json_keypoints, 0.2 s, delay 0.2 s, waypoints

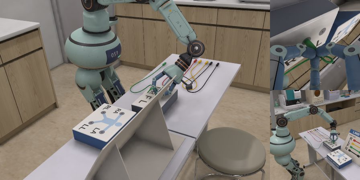R 487 -282 817, -45 -61 -65, -36 -55 76, 2, tips 0 -7 130, 10 5 133, -8 4 133. Base. Camera 967 -1180 1417, -48 73 -49, 85 52 -6
{"arm": {"points": [540.9, -209.7, 895.8, 490.6, -276.5, 809.1, 482.8, -288.5, 825.5], "thumb": [0.0, -7.2, 129.6], "index": [9.6, 5.0, 132.8], "middle": [-7.6, 4.1, 133.4]}, "base": [0.0, 0.0, 0.000]}

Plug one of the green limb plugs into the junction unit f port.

{"arm": {"points": [540.8, -210.3, 901.6, 491.3, -275.1, 812.5, 481.5, -290.4, 833.3], "thumb": [0.0, -16.7, 131.7], "index": [12.6, 7.4, 131.8], "middle": [-12.4, 7.4, 131.4]}, "base": [0.3, 0.0, 0.001]}
